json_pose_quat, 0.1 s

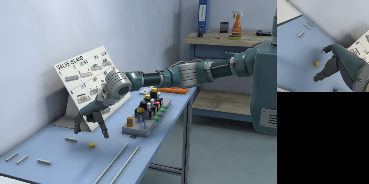R 628 93 62, 1 1 -100, 100 10 1, 96, tips 15 -12 123, 23 105 124, 6 104 126, -10 40 66, -22 39 59. Base. Camera 51 859 556, 42 -84 -34, -89 -45 -1
{"arm": {"position": [0.628, 0.093, 0.062], "rotation": [0.002, 0.672, 0.740, 0.006], "gripper": 0.096, "thumb": [0.015, -0.012, 0.123], "index": [0.023, 0.105, 0.124], "middle": [0.006, 0.104, 0.126], "ring": [-0.010, 0.040, 0.066], "little": [-0.022, 0.039, 0.059]}, "base": [0.000, 0.000, 0.000]}

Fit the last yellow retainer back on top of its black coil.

{"arm": {"position": [0.628, 0.092, 0.062], "rotation": [0.002, 0.672, 0.741, 0.005], "middle": [0.006, 0.107, 0.125], "little": [-0.021, 0.039, 0.059]}}
